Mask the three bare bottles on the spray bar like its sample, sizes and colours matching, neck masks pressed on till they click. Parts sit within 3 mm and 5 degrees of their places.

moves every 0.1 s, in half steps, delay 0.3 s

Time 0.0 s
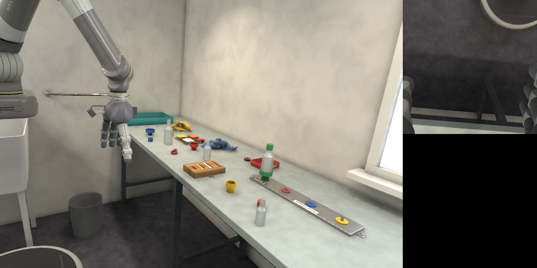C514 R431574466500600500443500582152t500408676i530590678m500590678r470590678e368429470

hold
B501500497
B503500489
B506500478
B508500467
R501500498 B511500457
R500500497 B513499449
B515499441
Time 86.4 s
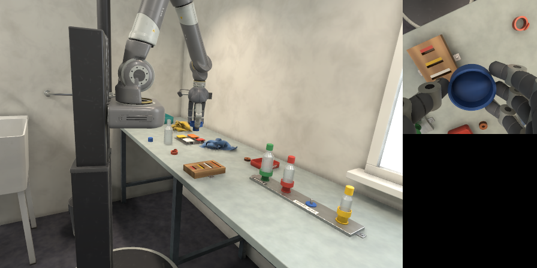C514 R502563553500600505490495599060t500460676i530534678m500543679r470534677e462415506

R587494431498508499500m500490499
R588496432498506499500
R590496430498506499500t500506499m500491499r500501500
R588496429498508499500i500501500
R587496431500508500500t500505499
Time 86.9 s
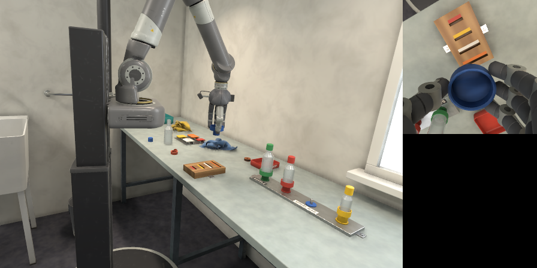C514 R529562532500600505498495600060t500460676i530534678m500543679r470533677e472417500

R587496431500508500500
R587496431498506499500m500489498
R588496432500506497500t500506499
R588496432500508497500t500507499i500499500
R587496431498508499500r500499500
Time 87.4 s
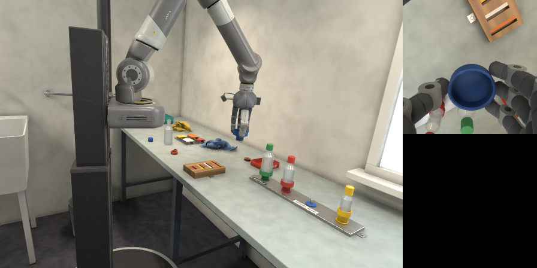C514 R551561514500600505504495600060t500460676i530534678m500543679r470534677e482421495

R587496431500506500500
R587496431500506500500
R588496429500506497500
R587498431500506497500m500491499
R586502432498506499500
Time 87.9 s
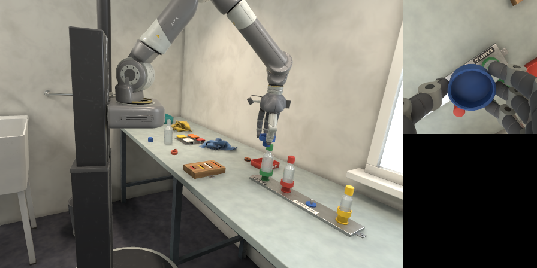C514 R575560495500600505511495599060t500460676i530534678m500543679r470534677e496429488

R586512432498506499500
R583528435501504498500t500506499i500501500r500501500
R573550442501504498500
R560570453500506497500
R544586466
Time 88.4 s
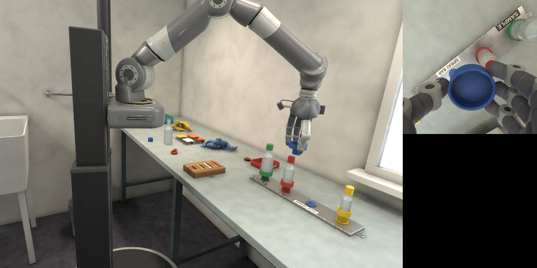C514 R600561476500600505516495599060t500460676i530534678m500543679r470534677e511443480

R531596476500504497500m500489498
R519600485500504497500
R511594493500504497500t500507499i500499500
R506574499
R502550501
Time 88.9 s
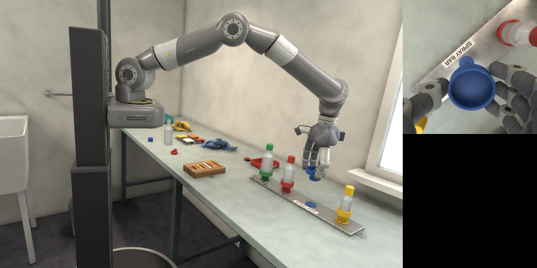C514 R613583465500600505520495598060t500460676i530534678m500543679r470534677e525466474

R499524502m500490499
hold
hold
hold
hold
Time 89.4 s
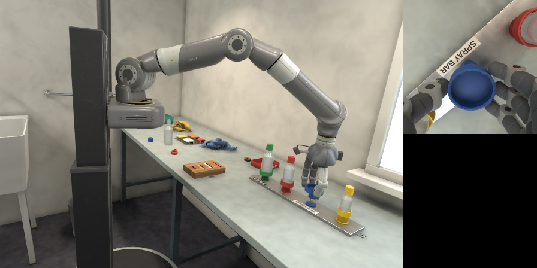C514 R614598464501600505521495598060t500460676i530534678m500543679r470534677e530477472

R500502500t500506499i500501500m500491498
R500506500
R500510500499500502500
R500510500m500489499
R500510500t500507499i500499500r500499500
R500510500
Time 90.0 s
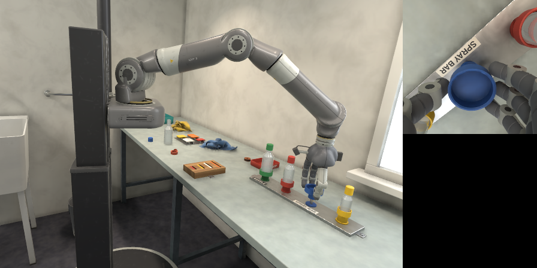C514 R614599464501600505521495598060t500460676i530534678m500543678r470534677e530478473

R500510500m500489498
R500510500m500490498
R500510500
R500510500
R500510500t500506499i500501500m500491499r500501500
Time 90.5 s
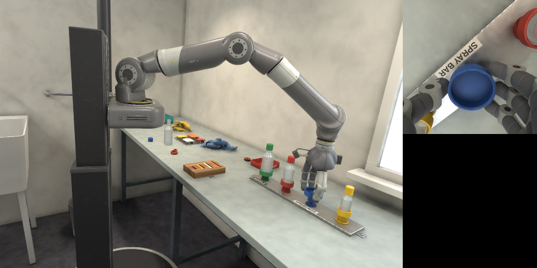C514 R614602464501600504521495598060t500460676i530534678m500543679r470534677e531480473

R500510500
R500510500
R500508500m500489499
hold
R500506500i500499500
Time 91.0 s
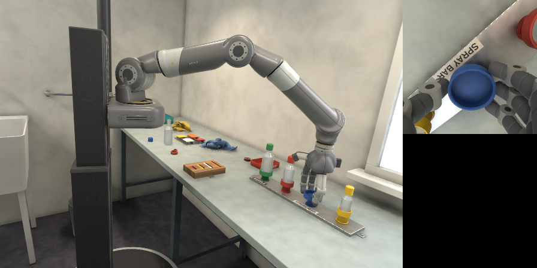C514 R614605464501600505521495598060t500460676i530534678m500543678r470534677e531482472

Rt500507499r500499500
hold
Rt500505499m500492499
Rt500502500m500497500r500501500
R500502500t500499500i500501500m500501500
Rt500498500i500503500m500502500r500503500
Rt500496500i500504500m500503500r500504500
Rt500495500i500505500m500504500r500505500
R500496500t500491500i500512500m500508500r500512500
R500478500m500505500
R500456500t500499500i500504501m500496500r500504501
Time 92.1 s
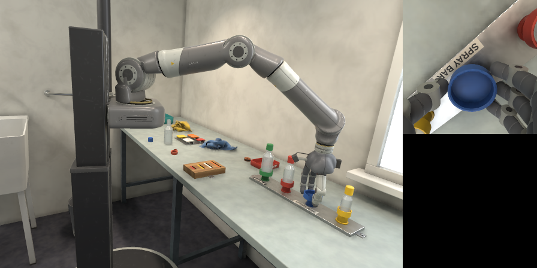C514 R614605464501600504521495598065t500457676i530537678m500546678r470537677e531482472

R499428502500498500500m500493500
R495408504500496500500
R492394507500496500500i500499500
R487392513500496500500
R481396521500494503500
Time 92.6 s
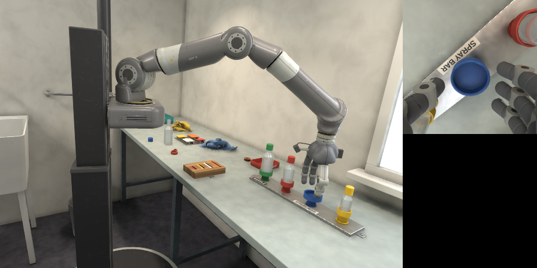C514 R614593464501600504520495598070t500452676i530545678m500546679r470545678e529476473

R474400530500494503500
R463410542499494502500
R451420553499492502500
R441442566502492501500e450432535
R434466575502494501500e451438538
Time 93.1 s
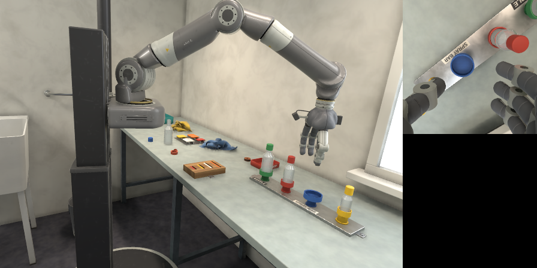C514 R609565470501600504515496599068t500453676i530544678m500545679r470544678e520456476

R429488579499494502500
R426500582499492502500
R426506582500492503500
R427506580500492503500
R427506580502492501500
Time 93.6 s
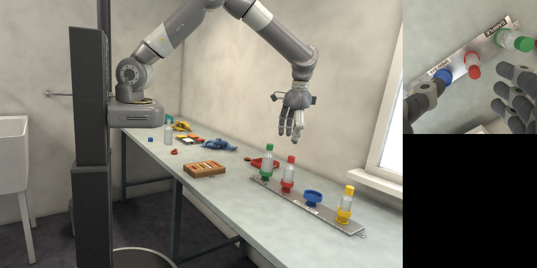C514 R591554489502600504508496600068t500453676i530544678m500545679r470544678e505437485

R426506582500490500500
R427506580499490502500
R429506579499492502500
R429506579502492501500
R427506580502492501500
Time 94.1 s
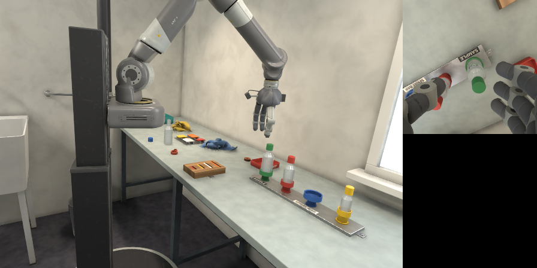C514 R570555512501600504500496600068t500453676i530544678m500545679r470544678e494427493

R427506580499490502500
R426506582499490502500
R426508582502492501500
R426506579502492501500
R427506578500490500500
